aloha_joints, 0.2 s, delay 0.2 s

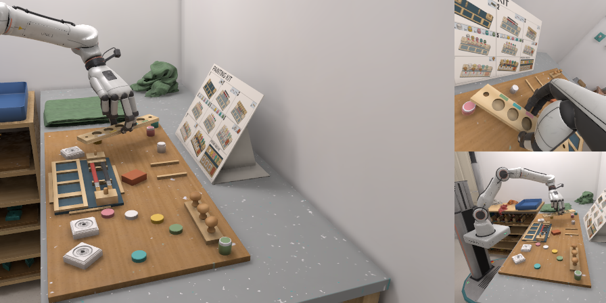R joints -47 34 74 -66 94 78, 594 385 902, 1 2 -100, 66 -76 -1, 49, tips 21 30 176, 34 100 178, 9 100 178, -14 60 80, -31 59 72. Torso joints 391. Base. Camera 733 -1030 1416, 14 91 -40, 99 -14 4
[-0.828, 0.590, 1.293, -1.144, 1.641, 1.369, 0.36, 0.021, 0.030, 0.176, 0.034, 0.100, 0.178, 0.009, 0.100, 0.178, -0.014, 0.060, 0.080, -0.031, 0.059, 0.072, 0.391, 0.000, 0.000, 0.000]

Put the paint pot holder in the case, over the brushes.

[-0.757, 0.687, 1.141, -1.230, 2.074, 1.481, 0.25, 0.022, 0.048, 0.173, 0.033, 0.090, 0.176, 0.009, 0.092, 0.176, -0.014, 0.061, 0.080, -0.031, 0.059, 0.073, 0.391, 0.000, 0.000, 0.000]
